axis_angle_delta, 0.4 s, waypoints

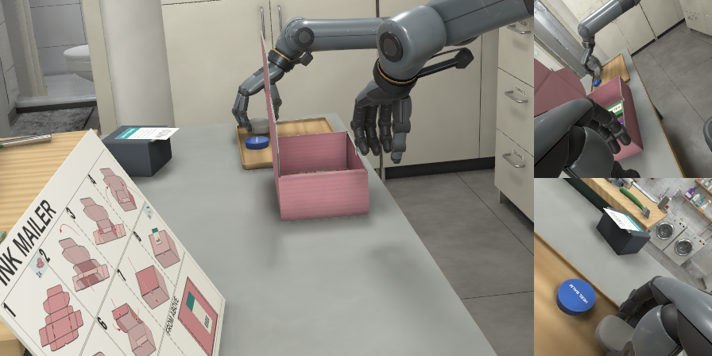R 565 -382 814, 2 1 -100, 99 17 2, 36, tips 17 20 124, 26 71 124, 6 72 124, -15 69 121. L 360 170 917, 0 0 -100, -28 96 0, 31, tips 17 -23 124, 26 -71 124, 6 -71 124, -15 -71 121. Base. Camera 555 1355 1321, 0 -94 -35, -100 3 -7

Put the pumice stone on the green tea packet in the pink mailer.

right position: -0.8 0.9 7.6; rotation: -0.02 -0.01 1.00 3.3; gripper: 2.1; thumb: 0.3 3.3 -1.0; index: -0.2 -1.8 -0.5; middle: 0.0 -1.0 -0.3; ring: 0.0 -0.5 -0.1
left position: 0.0 0.0 0.0; gripper: 3.0; thumb: 0.0 0.0 0.0; index: 0.0 0.0 0.0; middle: 0.0 0.0 0.0; ring: 0.0 0.0 0.0
base: 0.0 0.0 0.0
